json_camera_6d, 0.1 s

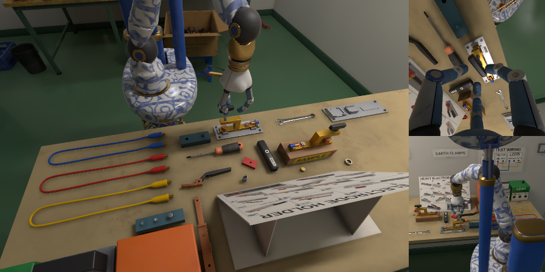R 90 -95 644, -1 63 78, 69 -56 46, 38, tips 0 -27 147, 23 13 147, -23 14 146. Base. Camera 583, 1 -62 -78
{"arm": {"position": [0.090, -0.095, 0.644], "rotation": [-0.724, -0.543, 0.425, 0.690, -0.559, 0.461], "gripper": 0.038, "thumb": [0.000, -0.027, 0.147], "index": [0.023, 0.013, 0.147], "middle": [-0.023, 0.014, 0.146]}, "base": [0.000, 0.000, 0.000]}

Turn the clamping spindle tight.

{"arm": {"position": [0.087, -0.089, 0.648], "rotation": [-0.572, -0.645, 0.507, 0.820, -0.439, 0.367], "gripper": 0.037, "thumb": [0.000, -0.026, 0.147], "index": [0.023, 0.013, 0.147], "middle": [-0.024, 0.014, 0.146]}, "base": [0.000, 0.000, 0.000]}
